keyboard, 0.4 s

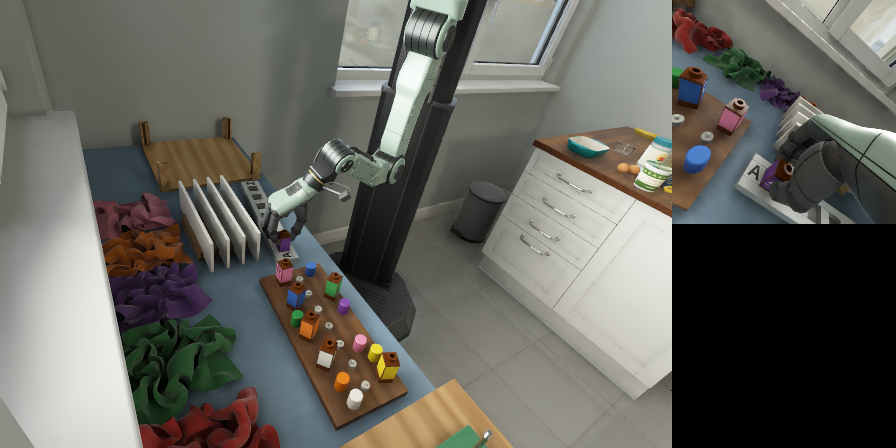R -32 648 803, -3 100 -1, -91 -3 -41, 25, tips 20 34 149, 31 77 150, 8 78 149, -14 51 68. Base. Camera 709, 10 58 81, 99 -17 0

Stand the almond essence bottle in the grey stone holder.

> x4 thumb -3 -18 5 index 1 10 3 middle 1 9 3
